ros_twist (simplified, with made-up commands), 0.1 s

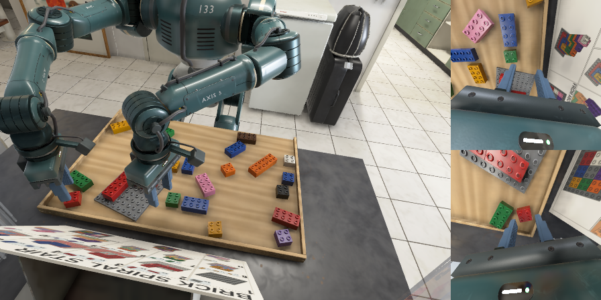R 618 -111 68, -1 0 -100, 84 54 -1, 38. L 585 111 101, 0 1 -100, 99 -17 0, 41. Base. Camera 872 296 549, -71 -13 -69, -25 96 8

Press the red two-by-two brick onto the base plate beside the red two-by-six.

right_twist: {linear: {x: 0.002, y: 0.006, z: -0.002}, angular: {x: 0.00, y: 0.00, z: 0.00}}
right_gripper: {position: 0.038}
left_twist: {linear: {x: 0.000, y: 0.000, z: 0.000}, angular: {x: 0.00, y: 0.00, z: 0.00}}
left_gripper: {position: 0.041}
cmd_vel: {linear: {x: 0.000, y: 0.000}, angular: {z: 0.00}}
